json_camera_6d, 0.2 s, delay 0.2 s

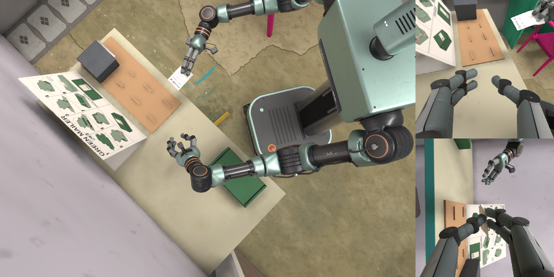R -84 -261 1386, -38 92 -7, -1 -8 -100, 0, tips 0 -6 143, 12 8 146, -12 8 147. L -111 4 1358, -38 -55 74, 86 -50 7, 24, tips 0 21 145, 12 -21 147, -12 -20 146. Base. Camera 2337, 0 -13 -99
{"right": {"position": [-0.084, -0.261, 1.386], "rotation": [0.924, 0.380, -0.043, -0.014, -0.080, -0.997], "gripper": 0.000, "thumb": [0.000, -0.006, 0.143], "index": [0.012, 0.008, 0.146], "middle": [-0.012, 0.008, 0.147]}, "left": {"position": [-0.111, 0.004, 1.358], "rotation": [-0.335, -0.664, -0.668, 0.863, -0.501, 0.065], "gripper": 0.024, "thumb": [0.000, 0.021, 0.145], "index": [0.012, -0.021, 0.147], "middle": [-0.012, -0.020, 0.146]}, "base": [0.000, 0.000, 0.000]}

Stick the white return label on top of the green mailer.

{"right": {"position": [-0.083, -0.261, 1.386], "rotation": [0.924, 0.380, -0.045, -0.015, -0.081, -0.997], "gripper": 0.000, "thumb": [0.000, -0.003, 0.142], "index": [0.012, 0.006, 0.145], "middle": [-0.012, 0.007, 0.146]}, "left": {"position": [-0.111, 0.004, 1.358], "rotation": [-0.335, -0.664, -0.669, 0.863, -0.501, 0.064], "gripper": 0.024, "thumb": [0.000, 0.021, 0.145], "index": [0.012, -0.021, 0.147], "middle": [-0.012, -0.021, 0.146]}, "base": [-0.071, 0.097, -0.027]}
